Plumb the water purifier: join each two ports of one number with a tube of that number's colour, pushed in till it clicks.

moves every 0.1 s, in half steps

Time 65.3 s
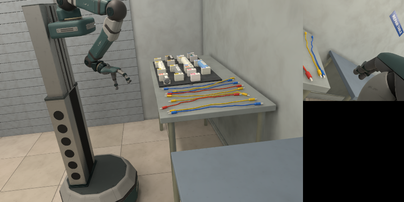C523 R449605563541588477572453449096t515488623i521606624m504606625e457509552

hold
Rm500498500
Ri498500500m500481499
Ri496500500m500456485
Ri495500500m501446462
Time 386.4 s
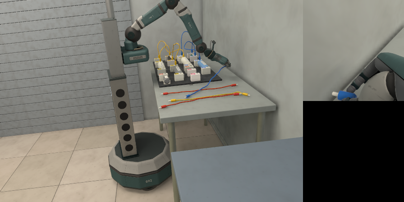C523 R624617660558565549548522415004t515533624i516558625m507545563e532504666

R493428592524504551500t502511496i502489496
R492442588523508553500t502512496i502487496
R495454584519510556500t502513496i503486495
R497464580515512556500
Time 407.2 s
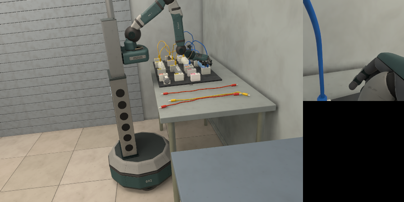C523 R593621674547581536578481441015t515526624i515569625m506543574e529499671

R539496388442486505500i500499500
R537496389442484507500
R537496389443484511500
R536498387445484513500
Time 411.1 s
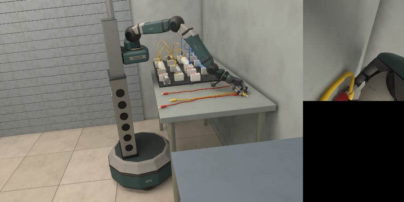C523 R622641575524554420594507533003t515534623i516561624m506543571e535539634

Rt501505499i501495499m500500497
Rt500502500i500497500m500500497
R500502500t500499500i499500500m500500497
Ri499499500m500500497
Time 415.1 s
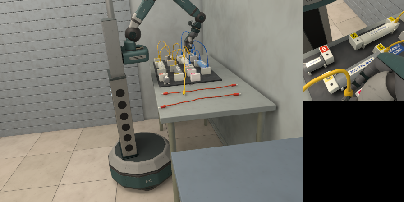C523 R555591674490582443443542571002t516535624i516559624m506545563e511482679

R400534583503456534500
R400534581501454534500
R402534581501450534500
R405534578499448533500
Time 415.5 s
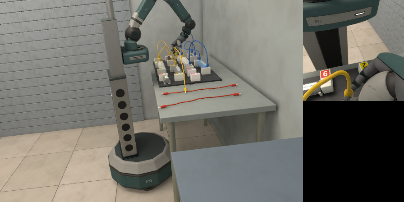C523 R535598691491580440415525546002t515535624i516559624m506545563e511483691

R409534574499448531500
R415538566496450527500
R424546559497454521500
R439552546498462512500
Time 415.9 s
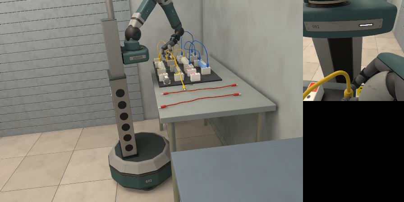C523 R518606705499577436402511514002t515535624i516559624m506545563e509489708

R455554536499472506500
R468552525501480504500
R473548519500482502500
R482530511
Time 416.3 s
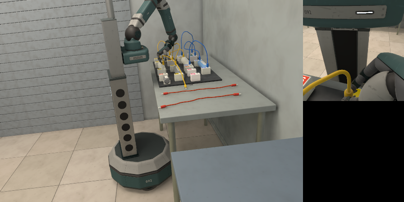C523 R511616711507576436400508499002t515535624i516559624m506545563e509495720

R493512505502496500500
Rt500512496i502488496
R502500498t499507498i501492498
Rt500504499i501495499
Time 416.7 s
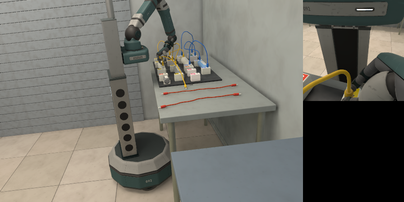C523 R511617711508577437400509498002t514535624i516560625m506545563e508496721

hold
hold
R502502498t500506498i501493498
R501506496500502500500
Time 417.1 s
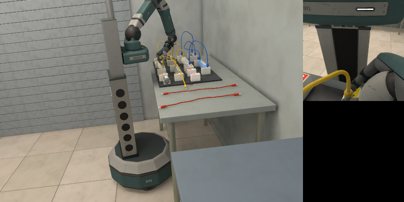C523 R511617711508577437400509498003t515534624i516560625m506545563e509496721

R501508496
R500508498
R500508500
R500508500
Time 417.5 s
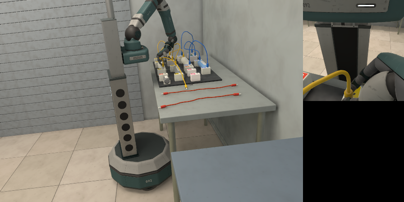C523 R511619710507577437400509499003t514534624i516560625m506545563e510497721

R500508500
R500506498500502498500
R500506498499502496500
R500506498501502496500
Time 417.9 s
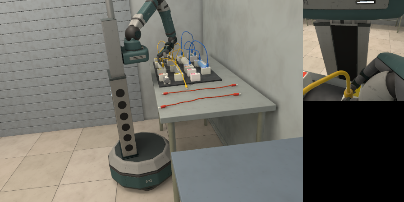C523 R511620710508577436401510500003t514534624i516560625m506545563e510498722

R500506498t502507498
Rt502509498i501491498
Rt501510497i501490497
Rt501512496i502488496
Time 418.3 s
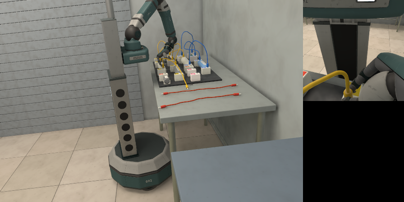C523 R511621710508577437401511501003t515534624i516559625m506545563e510498721

Rt501514496i502486495
R500504500t502522492i503479491
R502506500501498504500t503529487i505472486
R502510500t504529487
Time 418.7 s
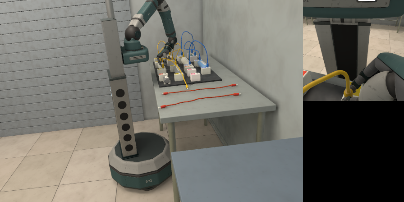C523 R511621710507577437400509500001t515536624i516559625m506545563e511498722

R502512500501498504500t504530486i506471485
R500512500
R500514502500500500500
R500518502
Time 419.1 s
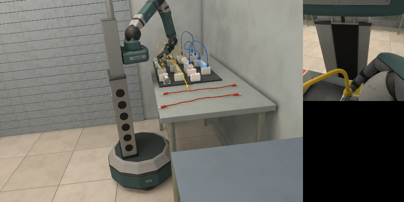C523 R511623710507577437400508499001t516536624i516559625m506545563e512500723

R500520502
R502518500
hold
hold
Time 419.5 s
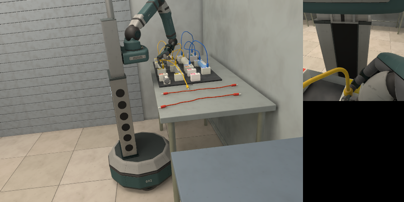C523 R511624710507577437400508499001t516536623i516559625m506545563e512501723

R502504500
R502496498
R500496498
R500498500t503522491i504477490
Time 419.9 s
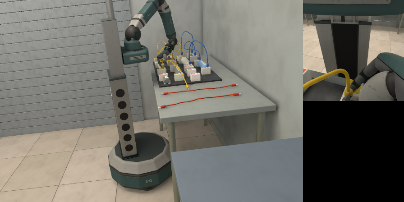C523 R511623710507577437400508499001t515536623i516559625m506545563e512500723

Rt502508498i502492498
Rt501499500i500501500
Rt501497500i500503500
Rt501495500i500504500
Rt500492500i499506500m500498503
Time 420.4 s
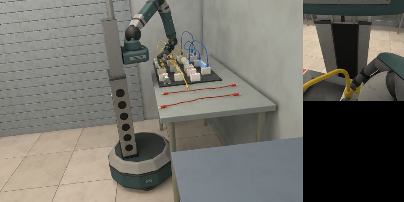C523 R511623710507577437400508499007t516532624i516564625m506545563e512500723

Rm500499504
Ri499502500m500499509
hold
hold
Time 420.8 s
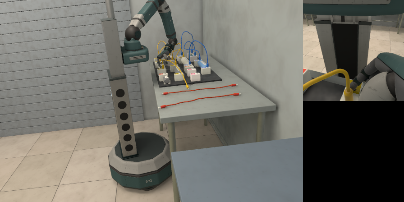C523 R511623710507577437400508499014t515527624i515567625m506543572e512500723

Rt500500501m500500502
Rm500500502
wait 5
R500500498
hold
hold
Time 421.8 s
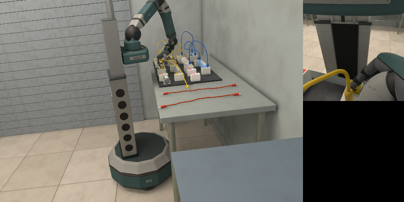C523 R511623709507577437400508499014t515527625i515567625m507543574e512500723

hold
R497486519500492500500
R492464536500486500500
R480428542500480500500
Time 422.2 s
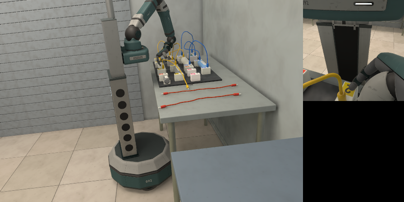C523 R510618714511577438401508493014t515527625i515567625m507543574e508498724

R469400533500480498500
R468390515503488491500
R473400496505502483500
R496434472506522475500
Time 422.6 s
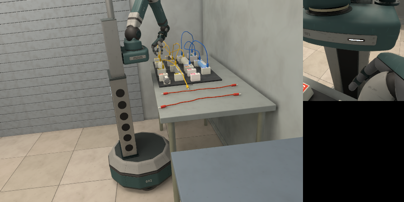C523 R505597717521578441402518488014t515527625i515567625m507543574e492483716

R515470453508540472500
R529494443507550470500
R529500443507552470500
R528500445506552473500
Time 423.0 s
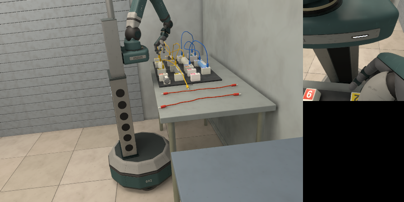C523 R510596705516577438410537523014t515527625i515567625m507543574e490475701

R526498447506552473500
R526500449504552473500
R527500451504552473500
R527500451502552473500
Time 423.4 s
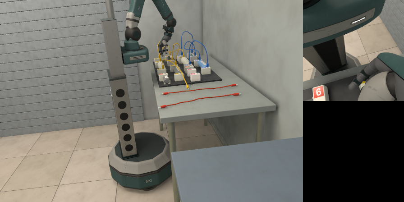C523 R516596694507577437433551555014t515527625i515567625m507543574e487472690

R527498451502552473500
R525498451502552475500
R527498451502552475500
R527500451500552474500
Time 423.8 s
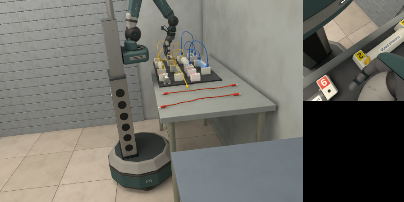C523 R521595683496578437468559574014t515527625i515567625m507543574e483470682

R529500451500552474500
R531500451500552474500
R532500450500552474500
R536498448500552474500
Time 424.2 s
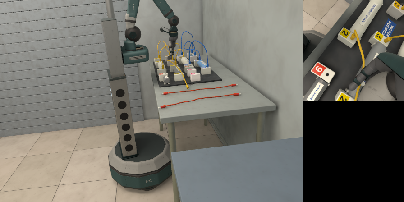C523 R527596672487579440509561579014t515527625i515567625m507543574e479469678

R539498443500552474500
R541502439500552474500
R540506435499552472500
R536510433499552472500
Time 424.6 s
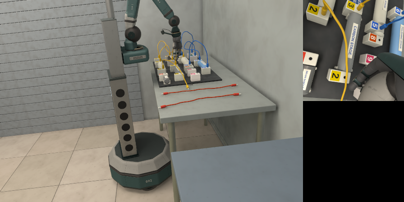C523 R535596659481582446548556568014t515527625i515567625m507543574e478469675

R532514432499550470500
R527520431499550470500
R525526429499550468500
R527536429499548468500
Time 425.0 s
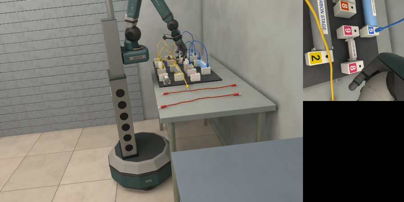C523 R541601646480586454579542544014t515527625i515567625m507543574e482469671

R531548428499546468500
R528564433499542468500
R521576440499538470500
R512582449499534472500
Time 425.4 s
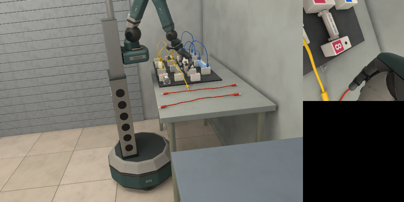C523 R546614633486590459596523518014t515527625i515567625m507543574e496475661

R509584454500530474500
R508580460498526476500
R507570466499520480500
R503544481500512488500
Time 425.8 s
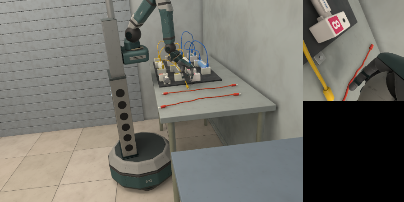C523 R548629626493592461600508501014t515527625i515567625m507543574e511488649

R501518494499504494500
hold
hold
R500518502500498502500
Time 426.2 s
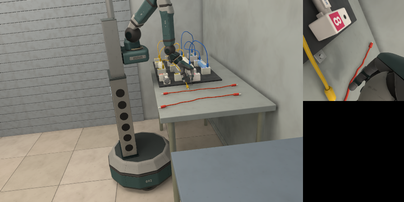C523 R548630625494592461600506500014t515527625i515567625m507543574e514491647

R499534506501496504500
R499538508501496504500
R499532508500496502500
R497526509
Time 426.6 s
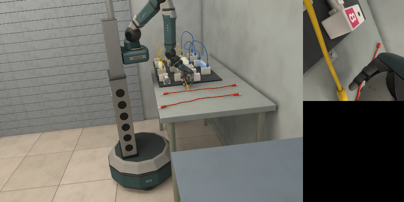C523 R547637627493592461600509502014t515527625i515567625m507543574e519496645

R497522507500498500500
R499514504
hold
hold
Rt500506500i500495500
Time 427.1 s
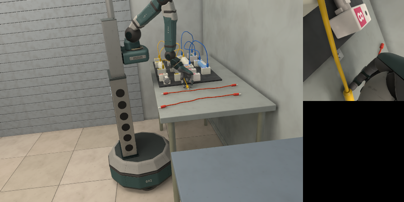C523 R547640627493592460600509503014t515527625i515567625m507543574e521499644

hold
Rt500506500i501494500
Rt500506500i501494500
Rt500505500i501494500
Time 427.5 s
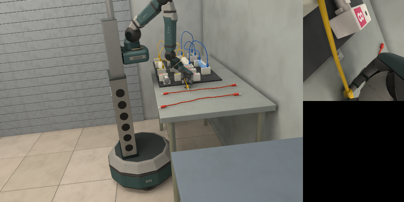C523 R547640628493592461600509503004t515533625i516561626m507543574e521499644

Rt500502499i500497499
Rt501506497i501494497m500500499
Rt501510496i501491496m500500497
Rt501511497i502490497
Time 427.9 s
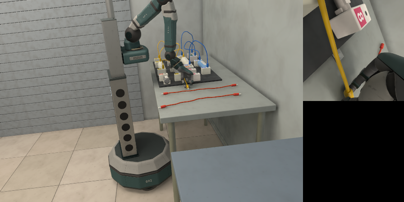C523 R547640628493592461600509503002t516534624i516560625m507543573e521499645

Rm500500497
Rm500500497
Ri501490497m500500497
Rm500500497
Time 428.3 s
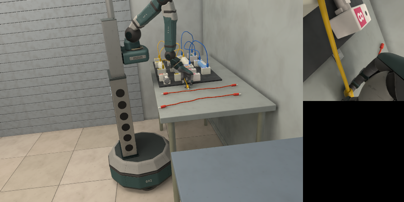C523 R547640627493592461600509503002t516535624i517560625m507543569e521499644

hold
Rm500500497
hold
Rt501510497m500500497
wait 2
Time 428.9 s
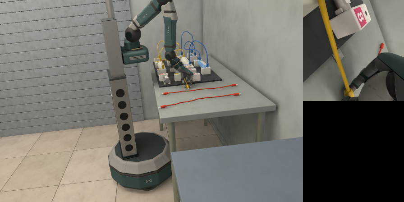C523 R547640628493592461600509503002t516535624i516559625m507544564e521499644

R502478498t501515495i502486495m500501499
R502456498501496504500t501516494i502484494
R501434508501486518500t501517494i502483494m500501499
R499422520501474530500t501514495i502486495
